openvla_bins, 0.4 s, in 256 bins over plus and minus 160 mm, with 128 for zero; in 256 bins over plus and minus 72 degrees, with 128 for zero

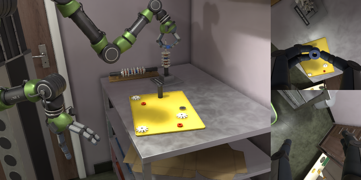R -187 199 924, 60 79 14, 74 -48 -48, 126, tips 0 -75 146, 12 74 147, -12 74 147. L 184 -230 1485, 8 92 39, 95 6 -32, 16, tips 0 16 127, 12 -17 130, -12 -17 130. Base. Camera 1435, -7 -92 -39

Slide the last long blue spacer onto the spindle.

128 128 128 128 128 128 255 128 128 128 128 128 128 128 128 128 125 76 179 128 126 127 3 128 128 128 128 128 128 128 128 128 128 128 128
